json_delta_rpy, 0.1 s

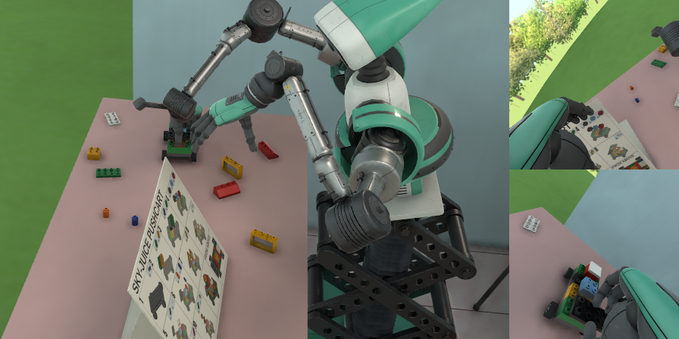R 553 -114 87, -3 -16 -99, 1 -99 16, 14, tips 17 22 107, 18 58 109, 6 44 65, -10 42 58, -22 42 52. L 416 270 321, 0 0 -100, -100 0 0, 96, tips 15 12 123, 21 -106 124, 4 -106 125, -12 -107 122, -28 -104 102. Base. Camera 349 1708 1251, 0 -82 -57, -100 -6 8

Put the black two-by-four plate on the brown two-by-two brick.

{"right": {"position": {"x": 0.0, "y": 0.0, "z": -3.3}, "rotation": {"roll": 0.1, "pitch": 0.0, "yaw": 0.0}, "grip": 0.00}}
